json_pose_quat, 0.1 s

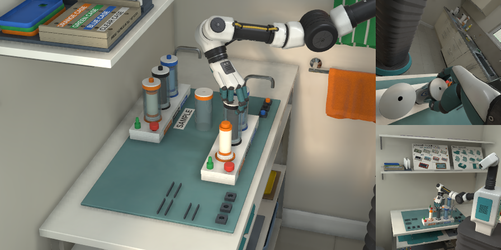R 540 -320 991, 0 -1 -100, -20 98 -1, 52, tips 14 13 125, 24 80 126, 6 80 126, -10 41 66, -22 39 60. Base. Camera 1284 1123 1889, -33 -79 -51, -92 39 -1
{"arm": {"position": [0.540, -0.320, 0.991], "rotation": [0.000, 0.099, -0.995, 0.004], "gripper": 0.052, "thumb": [0.014, 0.013, 0.125], "index": [0.024, 0.080, 0.126], "middle": [0.006, 0.080, 0.126], "ring": [-0.010, 0.041, 0.066], "little": [-0.022, 0.039, 0.060]}, "base": [0.000, 0.000, 0.000]}

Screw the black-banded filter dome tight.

{"arm": {"position": [0.540, -0.322, 0.990], "rotation": [-0.003, -0.049, -0.999, 0.003], "gripper": 0.036, "thumb": [0.017, 0.039, 0.119], "index": [0.023, 0.068, 0.124], "middle": [0.006, 0.068, 0.122], "ring": [-0.010, 0.041, 0.063], "little": [-0.021, 0.040, 0.058]}}
